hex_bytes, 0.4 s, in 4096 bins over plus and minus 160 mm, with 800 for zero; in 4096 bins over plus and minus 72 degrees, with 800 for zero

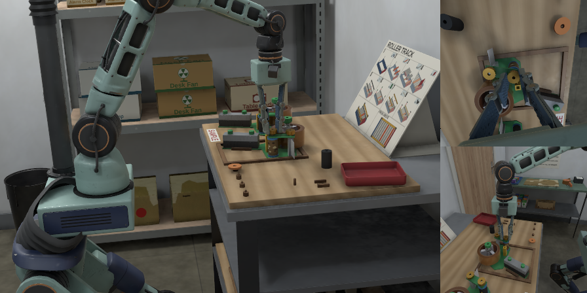R 119 504 1730, 0 100 0, -96 0 -27, 23. Base. Camera 614, -2 31 95, 100 5 0

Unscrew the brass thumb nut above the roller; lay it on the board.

8008008007F08052B1E44800800800
